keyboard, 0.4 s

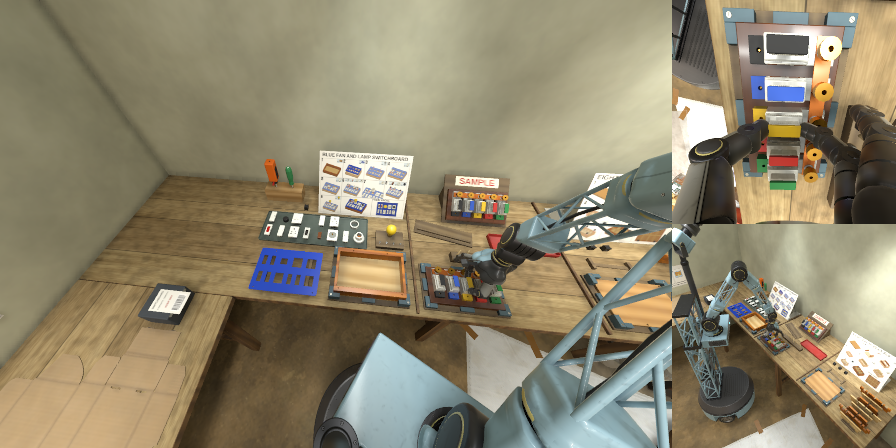R 496 781 337, -4 100 1, 13 -1 99, 36, tips 0 -30 175, 30 94 176, 0 29 177, -30 97 176. Base. Head 35 52. Camera 863, 0 79 61, 100 0 0

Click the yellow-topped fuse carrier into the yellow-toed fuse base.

> z2 thumb 0 -26 9 middle 0 41 17
